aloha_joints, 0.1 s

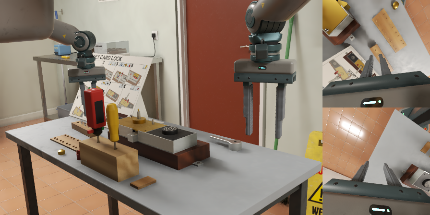R joints 89 53 -119 113 -104 63 -136, 516 -312 144, 0 0 -100, -34 94 0, 56. L joints 62 65 -95 112 -114 68 -68, 470 390 84, 0 0 -100, -87 50 0, 23. Torso joints 931. Base. Camera -209 -780 417, 64 73 -24, 74 -67 -5
[1.087, 1.133, -1.652, 1.956, -1.982, 1.178, -1.180, 0.18, 1.548, 0.924, -2.075, 1.974, -1.813, 1.095, -2.373, 0.44, 0.931, 0.000, 0.000, 0.000]

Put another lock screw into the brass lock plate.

[1.056, 1.146, -1.662, 1.924, -1.998, 1.135, -1.210, 0.18, 1.547, 0.924, -2.076, 1.973, -1.813, 1.095, -2.374, 0.44, 0.931, 0.000, 0.000, 0.000]
